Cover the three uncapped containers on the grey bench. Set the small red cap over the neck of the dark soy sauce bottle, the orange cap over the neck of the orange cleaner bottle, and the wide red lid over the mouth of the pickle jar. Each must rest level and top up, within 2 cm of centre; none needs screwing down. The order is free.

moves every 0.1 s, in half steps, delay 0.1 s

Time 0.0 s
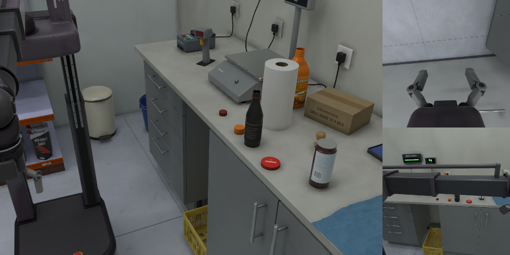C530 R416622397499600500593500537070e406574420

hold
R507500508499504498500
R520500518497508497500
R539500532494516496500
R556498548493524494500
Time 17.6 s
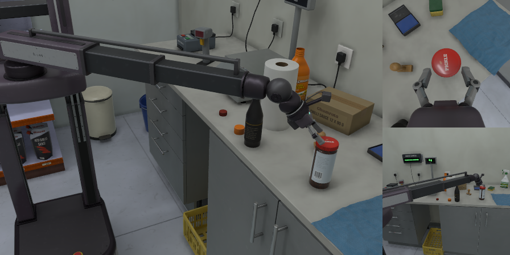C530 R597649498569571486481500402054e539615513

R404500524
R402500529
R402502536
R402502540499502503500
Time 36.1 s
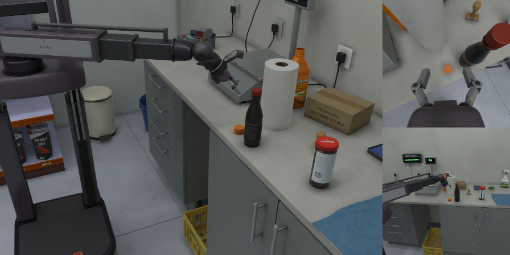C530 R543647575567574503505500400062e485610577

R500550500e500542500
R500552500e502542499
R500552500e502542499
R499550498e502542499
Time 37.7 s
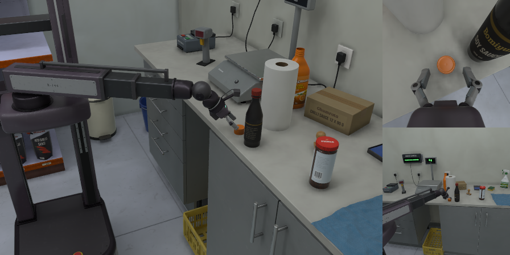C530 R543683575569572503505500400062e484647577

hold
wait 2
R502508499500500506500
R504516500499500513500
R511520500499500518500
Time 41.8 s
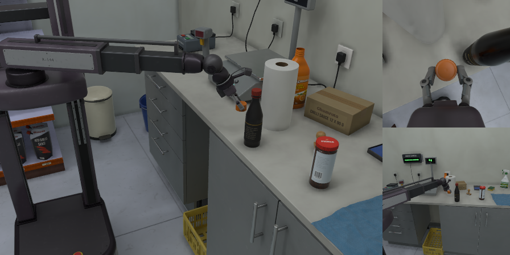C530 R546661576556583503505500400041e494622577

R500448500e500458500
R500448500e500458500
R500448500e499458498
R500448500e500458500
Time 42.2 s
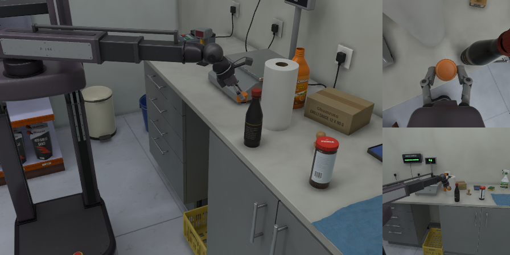C530 R546651576556583503505500400041e494612577

R500446500e497458499
R500446500e497458499
R500448500e499458498
R500448500e499458498
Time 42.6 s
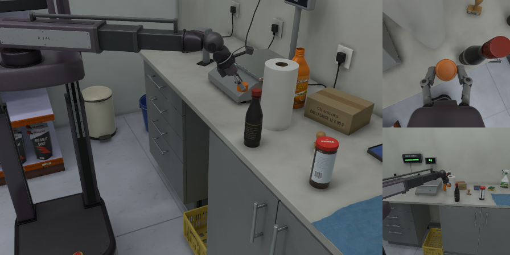C530 R546641576556583503505500400041e494602577

R500448500e499458498
R500448500e499458498
R500448500e499458498
R500446500e497458499
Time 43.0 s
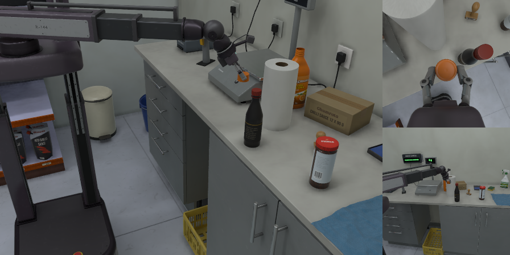C530 R546631576556583503505500400041e494592577

R500446500e497458499
R500450500e500458500
R500456500e504458498
R500466500e506464498
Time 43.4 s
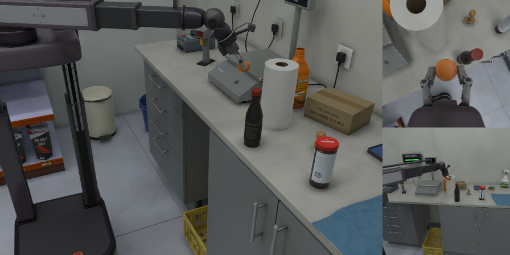C530 R546621576556583503505500400041e494582577

R500480500e502478499
R502492499e500492500
R502498499
hold
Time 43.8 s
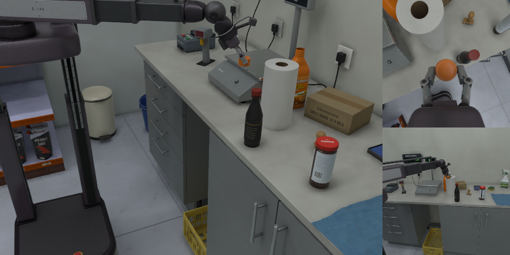C530 R547617576554584503505500400041e495576577

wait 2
R511498511500498500500
R527498524500494500500
R546500539500492500500
R560500553500492500500
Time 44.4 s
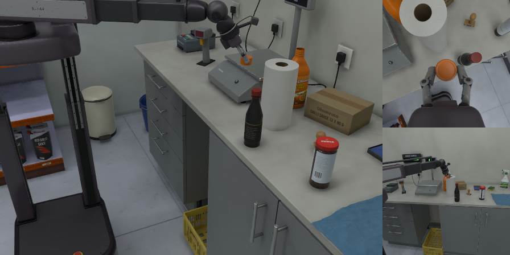C530 R549617578554584504507500400041e498576579

R571500564500490500500
R575500567500490500500
R577500568502490499500
R577500566502490499500
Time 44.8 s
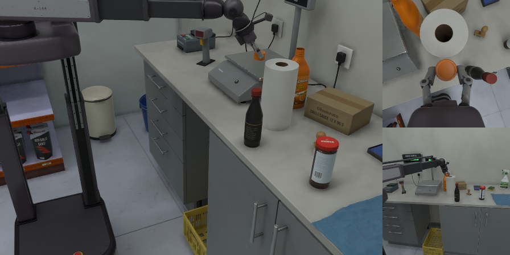C530 R564617592554584507514500401041e513576589

R575500567499490498500
R575500567499490498500
R575498569500490500500
R577498566502492499500
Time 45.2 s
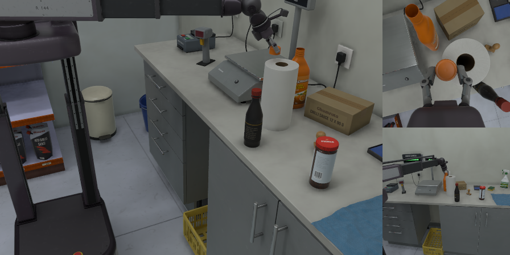C530 R581617607553584511522499402041e530576601

R571500564502492499500
R565500558500492500500
R550498544500494500500
R533498528500496500500
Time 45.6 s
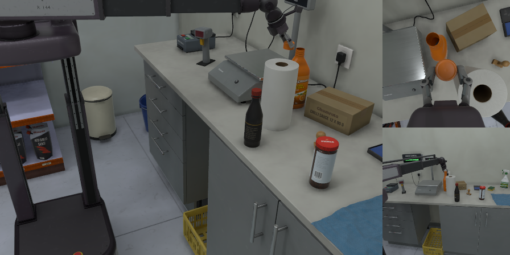C530 R597617621552584515528500404041e546576612

R514498514
hold
hold
hold
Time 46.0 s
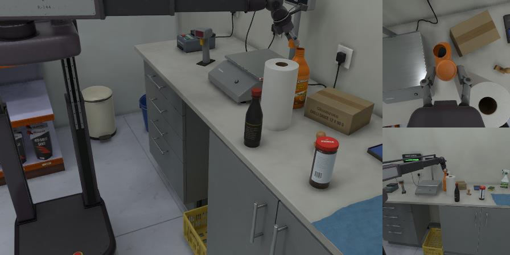C530 R601617625552584516529500404041e551576615

R506500504
R514500507
R521500513
R527500519
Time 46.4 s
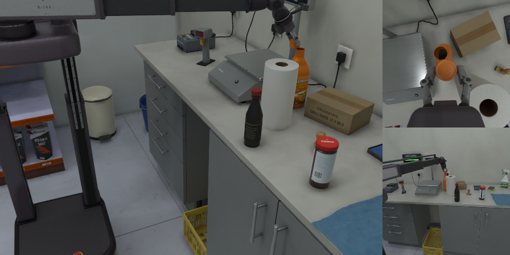C530 R603617627552584516529500404041e552576616

R530498520
R529498518
R521500515
R515500509
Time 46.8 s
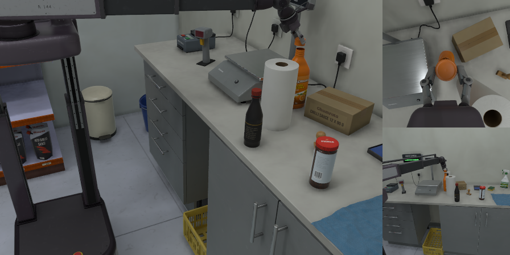C530 R610617631552584516529500404041e558576619

R506500504
R503500501
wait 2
R498500501
hold
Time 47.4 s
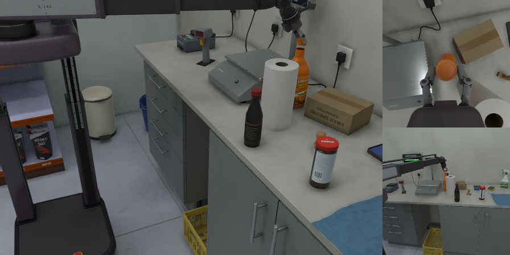C530 R611617632552584516529500404041e561576621

hold
hold
R499506498e497506499
R499518498e497520499
R500534500e500534500
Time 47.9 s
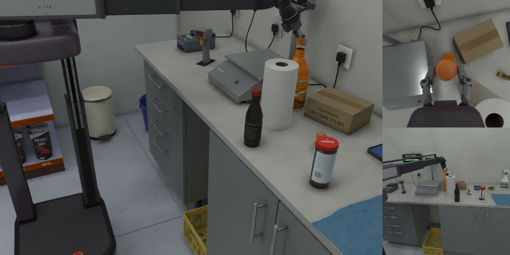C530 R611618632552584516529500404041e560577621

R500542500e500542500
R500540500e500540500
R500526500e500526500
hold
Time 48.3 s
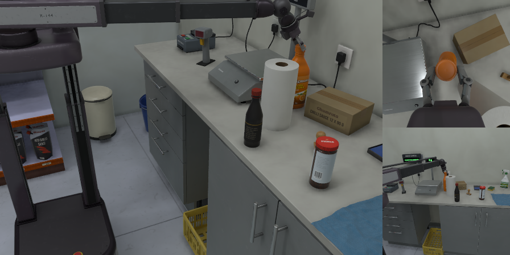C530 R611626632552584516529500404041e560585621

hold
hold
hold
R502502499500500500521
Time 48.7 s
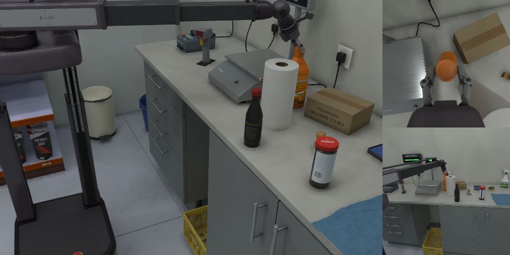C530 R610627632552584516529500404041e560586621

hold
hold
R502500499
hold
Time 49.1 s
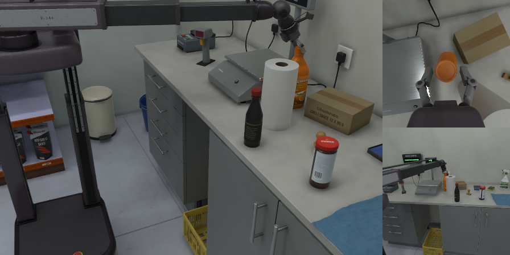C530 R611627632552584516529500404057e560586621

R500500500
R500500500
R496494500501500493500
R490486497503500486500
